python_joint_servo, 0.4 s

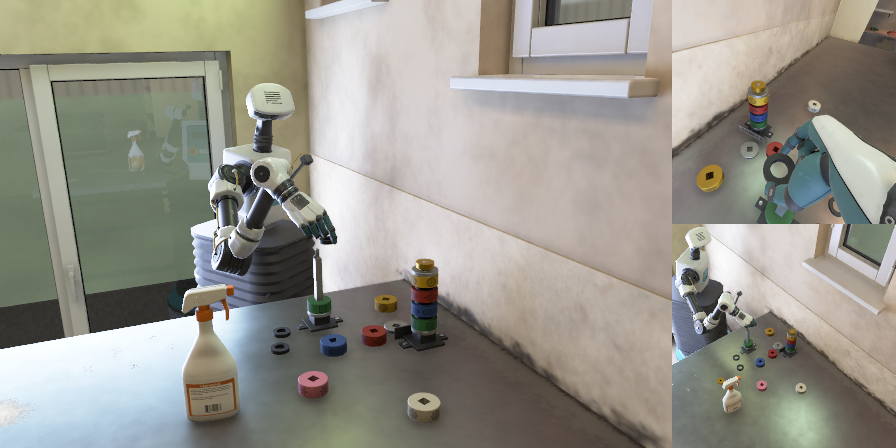R joints 58 38 109 46 -105 48, 586 -348 242, 19 43 -88, 92 -38 1, 27, tips 17 16 124, 15 71 125, 7 45 63, -10 43 56, -22 42 51. Torso joints 200. Base. Camera 1416 -1449 665, -57 78 -27, 81 58 -3
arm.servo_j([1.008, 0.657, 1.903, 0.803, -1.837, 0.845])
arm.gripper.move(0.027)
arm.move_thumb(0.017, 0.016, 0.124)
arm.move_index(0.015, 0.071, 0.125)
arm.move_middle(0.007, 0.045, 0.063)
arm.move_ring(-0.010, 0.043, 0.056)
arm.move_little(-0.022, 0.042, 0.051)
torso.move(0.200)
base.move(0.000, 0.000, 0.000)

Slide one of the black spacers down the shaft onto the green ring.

arm.servo_j([0.927, 0.818, 1.954, 0.970, -1.759, 0.897])
arm.gripper.move(0.013)
arm.move_thumb(0.017, 0.022, 0.124)
arm.move_index(0.015, 0.066, 0.125)
arm.move_middle(0.007, 0.045, 0.064)
arm.move_ring(-0.010, 0.043, 0.057)
